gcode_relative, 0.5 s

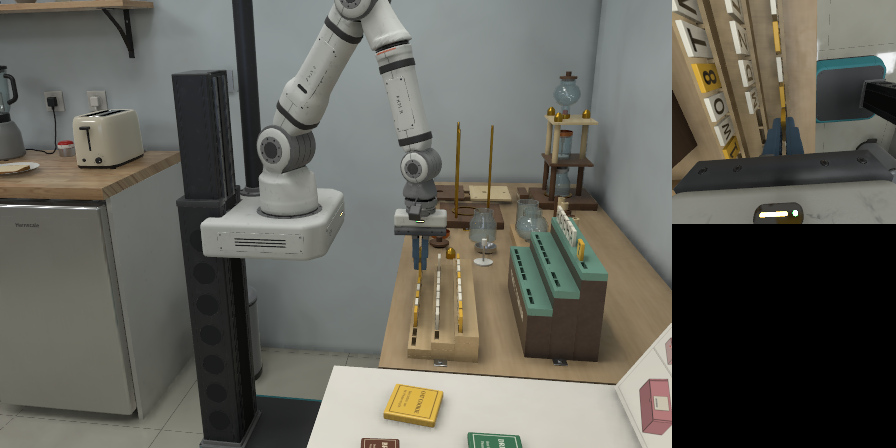R 395 -146 76, 1 0 -100, -100 0 -1, 5. Base. Camera 445 -1396 577, -18 93 -31, 98 18 -3

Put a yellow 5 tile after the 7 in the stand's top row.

G91 G1 X46.4 Y-33.9 Z92.3 A0.0 B0.0 C0.0 S0.0
